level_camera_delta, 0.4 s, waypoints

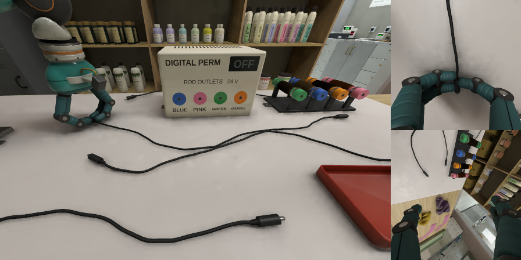R 397 -87 187, 28 70 66, -36 -56 75, 126, tips 0 -75 146, 12 74 147, -12 74 147. L -259 192 304, -8 100 3, -45 -1 -89, 3, tips 0 13 129, 12 -7 129, -12 -8 130. Base. Head 11 35. Camera 194, 0 58 81, 100 0 0

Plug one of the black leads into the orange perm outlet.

R500500500 L493453492503499500497t500485490i500510494m500514492 B500500500
